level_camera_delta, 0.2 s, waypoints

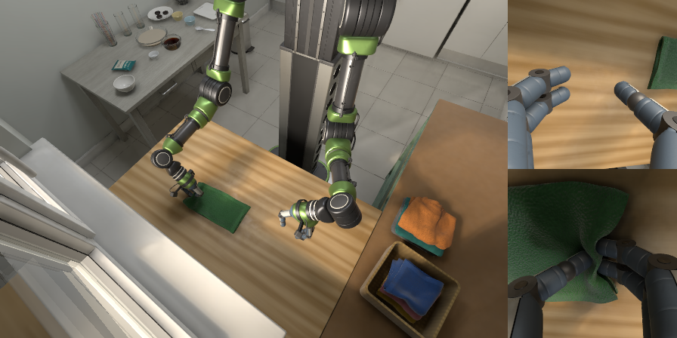R -326 1017 514, 8 100 -4, -86 9 49, 3, tips 0 -9 140, 12 11 143, -12 11 143. L 69 867 298, -31 95 -6, -84 -24 49, 44, tips 0 31 145, 12 -30 146, -12 -30 147. Base. Camera 1833, -6 85 53, 100 7 0

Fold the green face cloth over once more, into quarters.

R503502498500500500497t500511496i500492497m500490497 L500500500500500500499t500500500i500500500m500500500
